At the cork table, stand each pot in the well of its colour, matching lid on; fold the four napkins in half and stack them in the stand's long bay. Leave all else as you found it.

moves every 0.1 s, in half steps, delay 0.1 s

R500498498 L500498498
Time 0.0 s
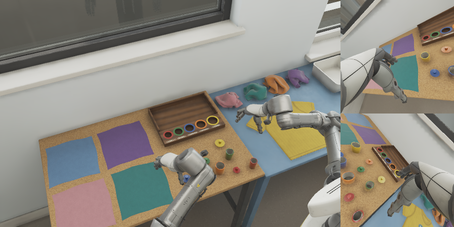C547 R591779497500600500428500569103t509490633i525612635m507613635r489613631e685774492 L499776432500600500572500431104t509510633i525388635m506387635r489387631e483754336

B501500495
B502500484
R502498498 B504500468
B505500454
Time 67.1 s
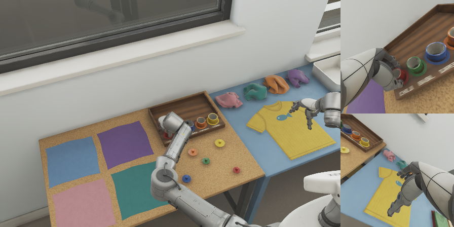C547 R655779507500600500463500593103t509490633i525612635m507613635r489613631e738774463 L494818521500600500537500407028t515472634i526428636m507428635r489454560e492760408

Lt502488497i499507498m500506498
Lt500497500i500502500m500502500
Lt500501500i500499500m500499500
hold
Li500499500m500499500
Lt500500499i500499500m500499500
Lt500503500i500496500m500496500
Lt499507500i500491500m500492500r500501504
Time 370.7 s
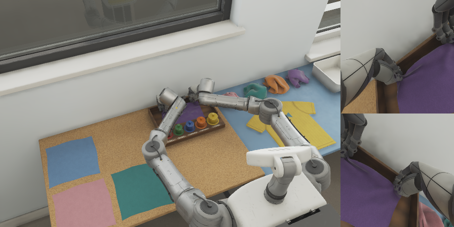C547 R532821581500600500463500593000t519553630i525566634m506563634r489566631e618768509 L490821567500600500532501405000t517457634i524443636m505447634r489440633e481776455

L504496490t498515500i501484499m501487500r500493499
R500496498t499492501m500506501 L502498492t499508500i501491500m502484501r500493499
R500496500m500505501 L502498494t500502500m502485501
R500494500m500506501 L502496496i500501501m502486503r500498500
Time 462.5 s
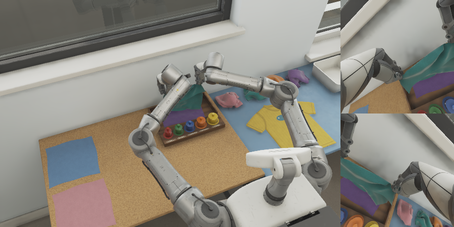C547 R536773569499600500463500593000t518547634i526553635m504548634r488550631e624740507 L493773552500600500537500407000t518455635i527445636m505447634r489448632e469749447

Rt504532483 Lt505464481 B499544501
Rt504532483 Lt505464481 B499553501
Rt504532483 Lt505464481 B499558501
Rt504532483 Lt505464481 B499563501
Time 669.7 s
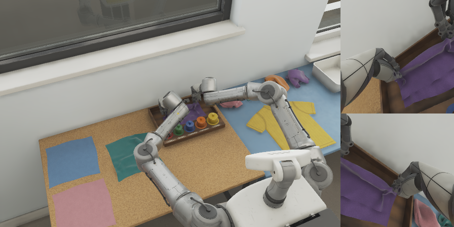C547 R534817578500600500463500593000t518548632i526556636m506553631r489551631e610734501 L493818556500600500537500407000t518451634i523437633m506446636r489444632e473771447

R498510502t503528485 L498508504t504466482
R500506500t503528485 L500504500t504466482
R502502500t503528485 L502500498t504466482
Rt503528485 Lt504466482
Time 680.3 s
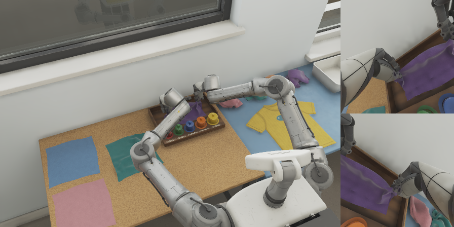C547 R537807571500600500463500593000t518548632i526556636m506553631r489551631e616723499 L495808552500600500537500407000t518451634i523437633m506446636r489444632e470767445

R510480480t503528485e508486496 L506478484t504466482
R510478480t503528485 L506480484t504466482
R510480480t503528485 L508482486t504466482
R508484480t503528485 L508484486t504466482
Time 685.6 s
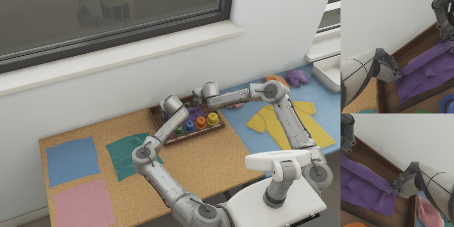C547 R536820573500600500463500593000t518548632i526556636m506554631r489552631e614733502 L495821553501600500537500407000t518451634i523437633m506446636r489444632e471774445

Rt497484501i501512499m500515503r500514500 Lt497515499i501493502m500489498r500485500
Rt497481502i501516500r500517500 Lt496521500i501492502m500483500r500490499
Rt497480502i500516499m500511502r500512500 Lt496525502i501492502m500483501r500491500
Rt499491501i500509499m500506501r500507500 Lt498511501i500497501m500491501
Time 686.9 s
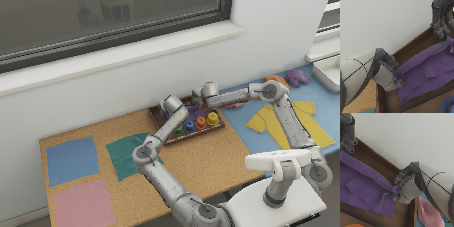C547 R536820574500600500463500593028t515529634i525573635m506573635r489573631e613732501 L495821554501600500537500407028t515472634i525427636m507427635r489427631e472774446

R498498504 L496498508
R498498506 L496496508
R498498506 L496496508
R498496506 L496498508
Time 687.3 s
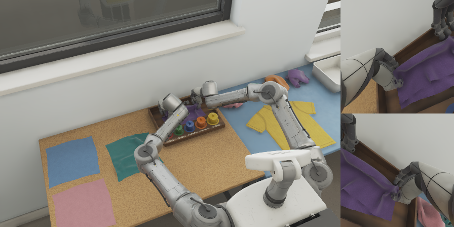C547 R535821575500600500463500593028t515529634i525573635m506573635r489573631e612734501 L494821556501600500537500407028t515472634i525427636m507427635r489427631e473774447

R498498506 L496498508
R498498506 L496498510
R498498506 L496498512
R496498506 L496496510
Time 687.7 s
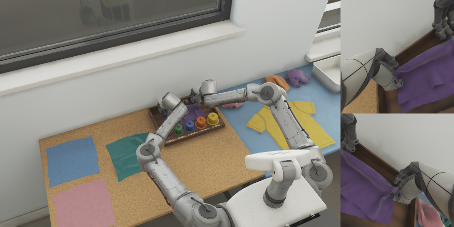C547 R535820577500600500463500593028t515529634i525573635m506573635r489573631e610735501 L492821559501600500537500407028t515472634i525427636m507427635r489427631e475773448

R496498506 L496496510
R498496506 L496496508
R500494506 L498496506
R500490502 L498490504
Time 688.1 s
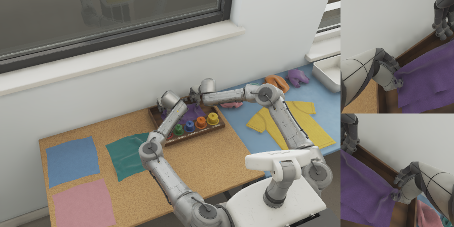C547 R534820579500600500463500593028t515529634i525573635m506573635r489573631e609737501 L491821561501600500537500407028t515472634i525427636m507427635r489427631e478773450

R500486500 L498486502
R500478498 L498478500
R502470498 L500470498
R502460496 L502460498e506472508
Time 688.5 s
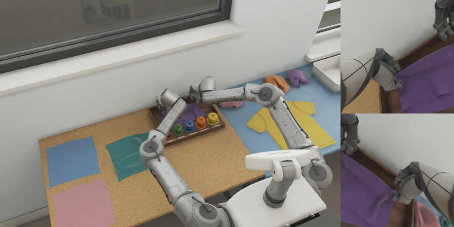C547 R533817580500600500463500593028t515529634i525573635m506573635r489573631e609737501 L491817562501600500537500407028t515472634i525427636m507427635r489427631e479771451

R502452496 L502452498e508472510
R502448496 L502448496e508476508
R502448496 L502448496e508474508
R502452498 L500454498
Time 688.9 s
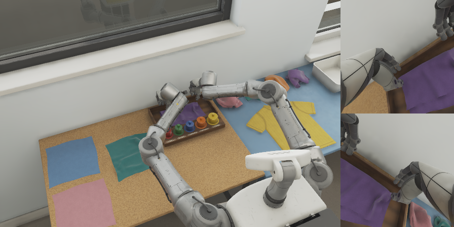C547 R533807580500600500463500593028t515529634i525573635m506573635r489573631e610732500 L491807562501600500537500407028t515472634i525427636m507427635r489427631e479766451

R502460498 L502460498
R502472498 L502470498
R502482496 L500480498
R500488496e488502496 L500488498
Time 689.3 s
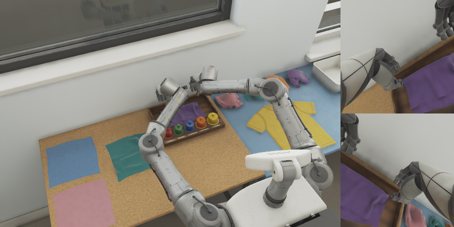C547 R534800580500600500463500593028t515529634i525573635m506573635r489573631e611728499 L491800563501600500537500407028t515472634i525427636m507427635r489427631e479761452

hold
hold
hold
hold
B500504500
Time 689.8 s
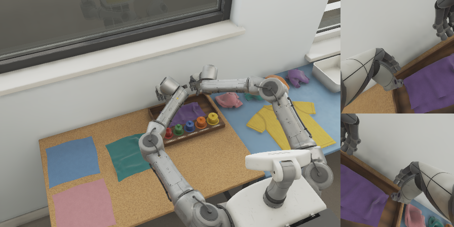C547 R533799580500600500463500593028t515529634i525573635m506573635r489573631e610727499 L491799563501600500537500407028t515472634i525427636m507427635r489427631e479760452

B500512500
B500523500
B500534500
B500545500
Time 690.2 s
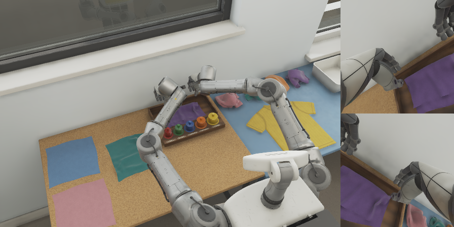C547 R529799578499600500463500593028t515529634i525573635m506573635r489573631e605727497 L487799561500600500537500407028t515472634i525427636m507427635r489427631e474760450

B500552500
L500498496500500500500 B500558499
L502498496 B500563499
B500566500
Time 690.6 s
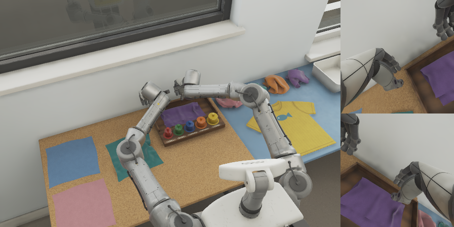C547 R508799570500600500463500593028t515529634i525573635m506573635r489573631e585727489 L466799553500600500537500407028t515472634i525427636m507427635r489427631e454760442

B500566500
B500565500
B500561500
B500555500
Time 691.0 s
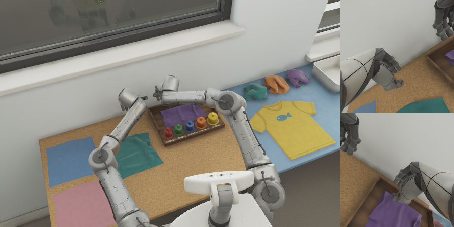C547 R482799559500600500463500593028t515529634i525573635m506573635r489573631e559727478 L440800542501600500537500407028t515472634i525427636m507427635r489427631e428760432

B500549500
B500540500
B500530500
B500519500
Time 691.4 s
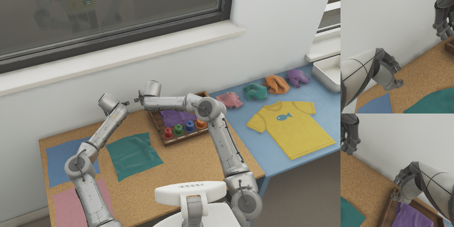C547 R462799552500600500463500593028t515529634i525573635m506573635r489573631e539727471 L420800534501600500537500407028t515472634i525427636m507427635r489427631e408760424

hold
hold
hold
hold
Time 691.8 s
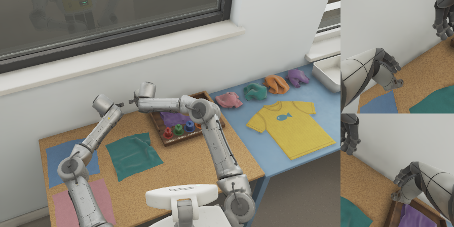C547 R458799550500600500463500593028t515529634i525573635m506573635r489573631e535727469 L416799533501600500537500407028t515472634i524427636m507427635r489427631e403760422

hold
hold
hold
hold
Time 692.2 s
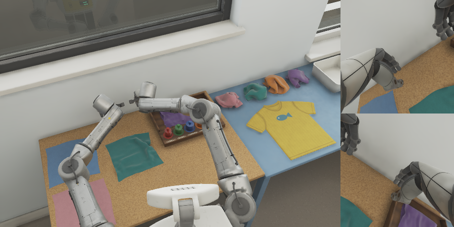C547 R458799550500600500463500593028t515529634i525573635m506573635r489573631e534727469 L415800533500600500537500407028t515472634i524427636m507427635r489427631e403760422

R504496490t500498500i500502500m500502500r500502500 L504496490t500502500i500498500m500498500r500498500
R504496482t499494500i500505500m500505500r500506500 L504494484t499506500i500494500m500494500r500494500
R505492472t499491500i500508500m500508500r500509500 L505492474t499509500i500491500m500491500r500491500
R507490464t498490500i500510500m500510500r500510500 L509490464t498510500i500489500m500490500r500490500
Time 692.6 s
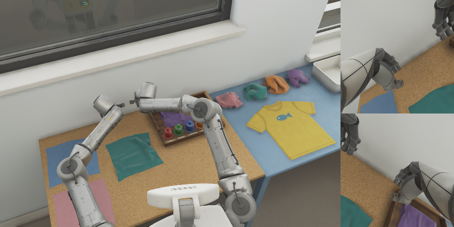C547 R458799549500600500463500593032t515526634i525575635m506575635r489575631e536725469 L416799532500600500537500407033t515474634i525425636m507425635r489424632e402760421

R511486454t498490500i500511500m500511500r500511500 L513486454t498510500i500490500m500490500r500490500
R513486444r500507500 L515486446
R515486438e522462487 L515486440
R514488436e520462486 L517486438498500500500
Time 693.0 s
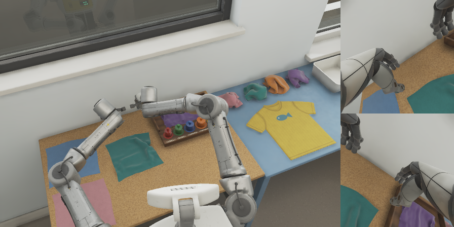C547 R460797539500600501463499593057t513515634i525588635m506588635r489588632e541718467 L418797522500600501537501407057t513486634i525413636m507412635r489412632e394761416

R516492436e522468487 L518492436
R518496436 L519496438
R518500436 L521500437
R518504436 L521502437e475500477
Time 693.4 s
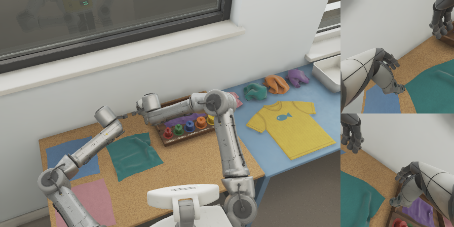C547 R463795526499600501463499593059t512513634i525589635m506589635r489589631e547709464 L422795509500600501537501407059t512487634i525412636m507411635r489411632e386762409

R521508437 L521504439
R521508443 L519506444
R517506452e510490496 L517508454
R513506462 L513506462
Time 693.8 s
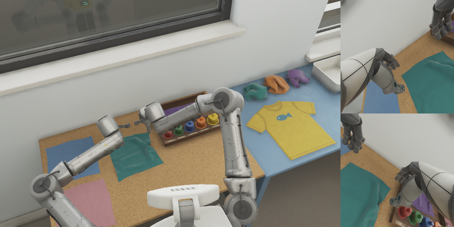C547 R467797513499600501463499593059t512513634i525589635m506589635r489589631e554706462 L426796496500600501537501407059t512487634i525412636m507411635r489411632e380762403

R509506472 L511504472
R508504482 L508502482
R504500490 L504500490
R502498496
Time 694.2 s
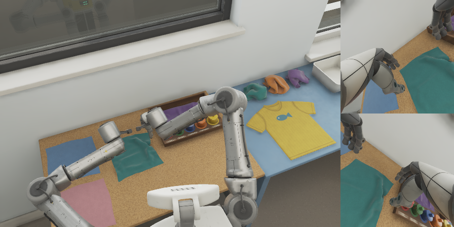C547 R469798506500600500463500593059t512513634i525589635m506589635r489589631e556704461 L428798490500600500537500407059t512487634i525412636m507411635r489411632e378763400

hold
hold
R502502498t500497499i500502500m500502500r500503500 L502504498
R502508498t499494499i500506500m500505500r500506500 L502508496
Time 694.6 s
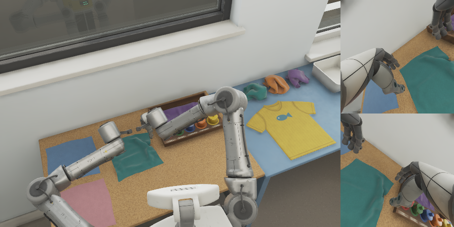C547 R469798506500600500463500593059t512513634i525589635m506589635r489589631e556704461 L428798490500600500537500407059t512487634i525412636m507411635r489411632e378763400

R502518500t499493500i500506500m500506500r500507500 L502516496
R502524500 L502524494
R504532500 L504532492
R504538500498500498500 L504538492
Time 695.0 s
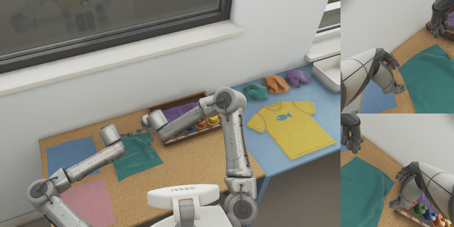C547 R469802507500600500463500593072t511506634i525595635m506595635r489596632e555706463 L428802489500600500537500407059t512487634i525412636m507411635r489411632e378766400

R504544500e484528514 L504544492498500500500
R502544500e484530514 L504546492
R502546498e488534516 L504546490
R502544498 L504544492
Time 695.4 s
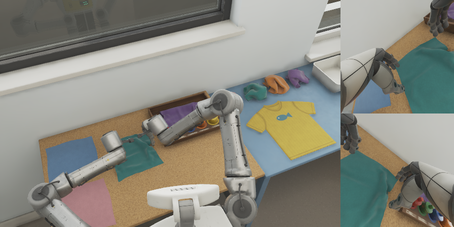C547 R470812507501600499463501593073t511506634i525595635m506595635r489596632e554712466 L429812488500600499537499407059t512487634i525412636m507411635r489411632e377771399

R504544500 L504544492
R502540500500500500500 L504542494e502518498
R502534498 L502536496e502516498
R502528498 L500526496
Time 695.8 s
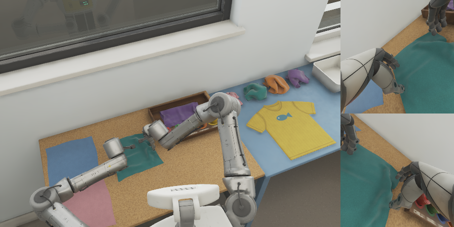C547 R470822507501600499463502593073t511506634i525595635m506595635r489596632e552719469 L429822486500600499537499407059t512487634i525412636m507411635r489411632e377777398

R502518498 L502518496500500498500
R502510498 L502512498
R502504500
hold
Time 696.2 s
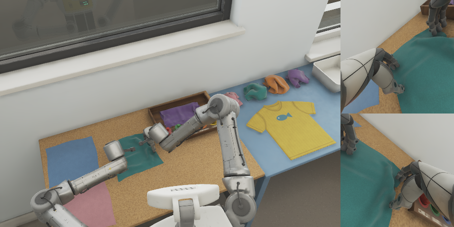C547 R470826507501600499463502593073t511506634i525595635m506595635r489596632e552723471 L429826486501600499537498407059t512487634i525412636m507411635r489411632e377779397

R502498498
hold
hold
hold
L500498498
hold
L500498498
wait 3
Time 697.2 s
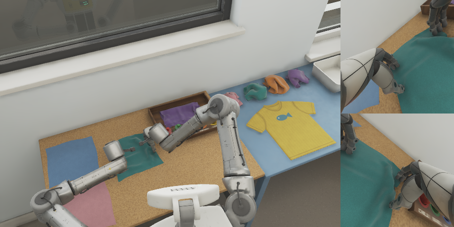C547 R470826507501600499463501593073t511506634i525595635m506595635r489596632e552723471 L429826486501600499537498407059t512487634i525412636m507411635r489411632e377780397

R500500498 L500500498
L500502498
R502500498 L502504498
R502500498 L502504498
R502502498
